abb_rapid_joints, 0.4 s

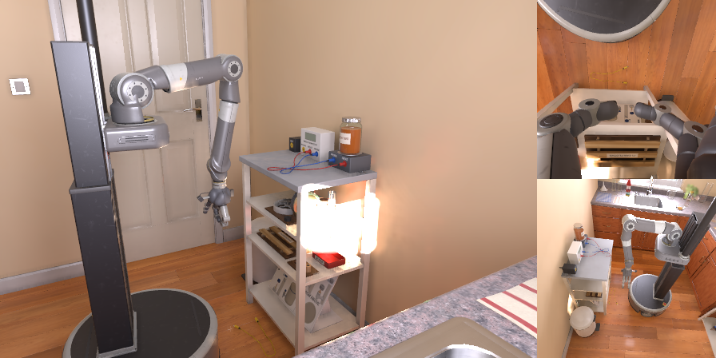R joints -18 74 4 118 12 -15 -83, 371 145 614, -1 4 -100, -15 99 4, 20, tips 0 -23 158, 30 125 157, 0 21 160, -30 125 157. Torso joints 826. Base. Camera 68 -1358 1292, 32 90 -30, 94 -34 -1
MoveAbsJ [-17.7,73.8,4.4,118.5,11.5,-14.8,-83.3], vmax, fine, tool0;
g_MoveTo 20.2;
Set_thumb [0.0,-22.9,157.7];
Set_index [30.3,124.5,156.7];
Set_middle [0.0,20.6,160.1];
Set_ring [-30.3,124.5,157.0];
Set_torso [826.2];
Set_base [0.0,0.0,0.0];

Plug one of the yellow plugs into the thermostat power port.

MoveAbsJ [-17.7,73.0,4.4,119.1,11.4,-14.7,-83.2], vmax, fine, tool0;
g_MoveTo 20.3;
Set_thumb [0.0,-23.3,157.8];
Set_index [30.3,124.6,156.6];
Set_middle [0.0,20.2,160.0];
Set_ring [-30.3,124.7,156.7];
Set_torso [787.0];
